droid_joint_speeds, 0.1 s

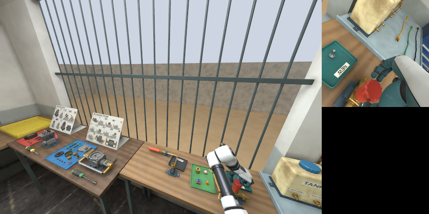R joints 33 18 71 -24 -108 91, 476 -475 125, 1 -1 -100, -31 -95 0, 49, tips 15 15 125, 24 79 126, 7 79 125, -10 40 66, -21 39 59. Torso joints 412. Base. Camera 89 -11 735, 93 -7 -35, -7 -100 0

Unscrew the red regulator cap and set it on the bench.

[0.01, 0.00, -0.01, 0.00, 0.00, 0.00, 0.55, 0.001, 0.049, 0.000, 0.000, -0.050, 0.000, 0.001, -0.058, 0.002, 0.000, 0.000, 0.000, 0.000, 0.000, 0.000, 0.000, 0.000, 0.000, 0.00]
